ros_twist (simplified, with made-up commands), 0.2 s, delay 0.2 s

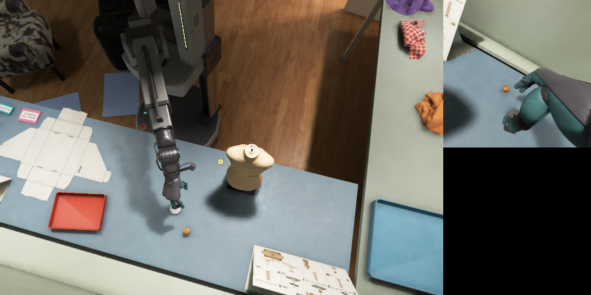R 520 494 922, -7 24 -97, 95 30 1, 66, tips 15 7 122, 24 88 123, 6 88 123, -9 31 78, -18 32 70. Base. Camera 635 755 2178, -29 -18 -94, -52 86 0

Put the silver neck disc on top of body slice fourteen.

twist: {linear: {x: 0.091, y: -0.073, z: -0.188}, angular: {x: -0.10, y: 0.00, z: 0.01}}
gripper: {position: 0.066}
thumb: {thumb_x: 0.000, thumb_y: 0.000, thumb_z: 0.000}
index: {index_x: 0.000, index_y: 0.000, index_z: 0.000}
middle: {middle_x: 0.000, middle_y: 0.000, middle_z: 0.000}
ring: {ring_x: 0.000, ring_y: 0.000, ring_z: 0.000}
little: {little_x: 0.000, little_y: 0.000, little_z: 0.000}
cmd_vel: {linear: {x: 0.000, y: 0.000}, angular: {z: 0.00}}
